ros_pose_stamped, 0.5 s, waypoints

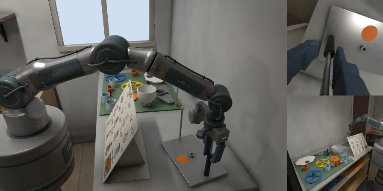R 737 -201 126, 0 2 -100, -23 97 2, 32. Base. Camera 405 -780 733, 12 86 -49, 99 -15 -1
pose: {position: {x: 0.7368, y: -0.2014, z: 0.1260}, orientation: {x: -0.116, y: 0.993, z: 0.011, w: 0.002}}
gripper: {position: 0.0320}
base: {forward: 0.0000, left: 0.0000, turn_left: 0.000}

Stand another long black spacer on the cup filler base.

pose: {position: {x: 0.7370, y: -0.2003, z: 0.2292}, orientation: {x: -0.116, y: 0.993, z: 0.011, w: 0.003}}
base: {forward: 0.0000, left: -0.0001, turn_left: 0.000}
